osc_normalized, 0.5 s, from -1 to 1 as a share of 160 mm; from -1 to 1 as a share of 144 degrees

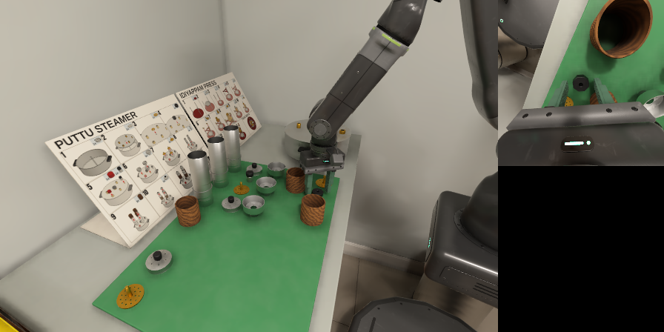R 454 23 39, 0 0 -100, 68 73 0, 50. Base. Camera 254 604 468, 53 -68 -50, -80 -59 -4

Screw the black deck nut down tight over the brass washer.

[0.002, 0.000, -0.061, 0.000, 0.000, 0.000, 0.82, 0.000, 0.000, 0.000]
